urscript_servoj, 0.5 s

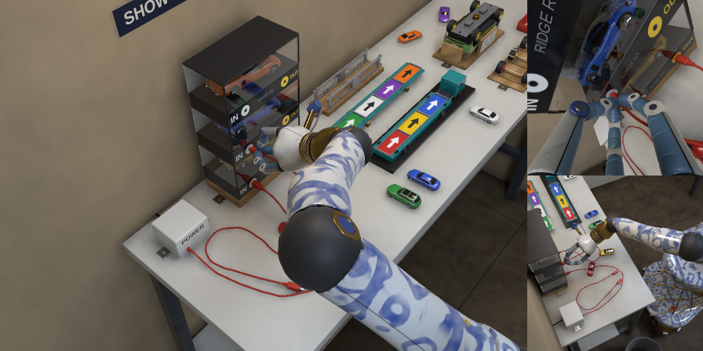R joints -43 51 -73 112 123 58 76, 680 -23 169, 82 18 -54, -52 -12 -84, 3, tips 0 -3 144, 9 8 147, -11 5 146. Torso joints 466. Base. Camera -7 395 955, 58 -35 -73, -57 -82 -6
servoj([-0.7551, 0.8843, -1.2730, 1.9628, 2.1439, 1.0080, 1.3316])
rq_move(250)
set_thumb([0.000, -0.003, 0.144])
set_index([0.009, 0.008, 0.147])
set_middle([-0.011, 0.005, 0.146])
set_torso([0.466])
set_base([0.000, 0.000, 0.0000])

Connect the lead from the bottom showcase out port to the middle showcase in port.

servoj([-0.7567, 0.8937, -1.2571, 1.9401, 2.1605, 0.9997, 1.3375])
rq_move(255)
set_thumb([0.000, -0.002, 0.143])
set_index([-0.001, 0.000, 0.142])
set_middle([-0.002, 0.001, 0.142])
set_base([0.000, 0.000, -0.0003])
